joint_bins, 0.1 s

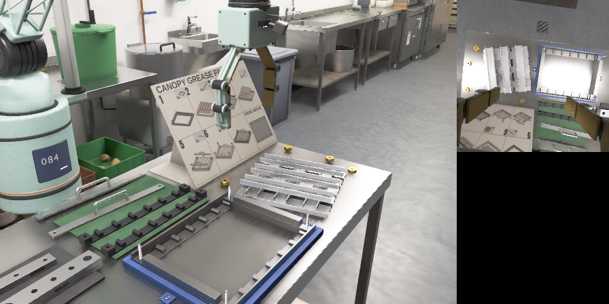R joints -8 35 92 0 53 8, 835 116 1107, 0 0 -100, 0 -100 0, 169. Torso joints 153. Base. Camera 1357 -639 1422, -56 73 -41, 79 61 0

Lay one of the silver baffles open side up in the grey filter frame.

126 133 126 128 125 125 195 128 128 128 128
